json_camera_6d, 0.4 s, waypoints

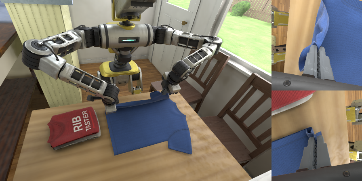R -150 90 761, -23 38 90, -25 -91 32, 3. L 159 10 794, -19 51 84, 28 85 -45, 2. Base. Camera 1395, 9 -77 -64
{"right": {"position": [-0.150, 0.090, 0.761], "rotation": [-0.941, 0.147, -0.304, -0.247, -0.914, 0.323], "gripper": 0.003}, "left": {"position": [0.159, 0.010, 0.794], "rotation": [0.941, -0.144, 0.305, 0.275, 0.850, -0.449], "gripper": 0.002}, "base": [0.000, 0.000, 0.000]}

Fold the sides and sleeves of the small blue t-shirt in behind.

{"right": {"position": [-0.149, 0.097, 0.759], "rotation": [-0.942, 0.147, -0.303, -0.229, -0.939, 0.258], "gripper": 0.001}, "left": {"position": [0.168, 0.041, 0.782], "rotation": [0.941, -0.143, 0.306, 0.252, 0.900, -0.355], "gripper": 0.000}, "base": [0.000, 0.000, 0.000]}
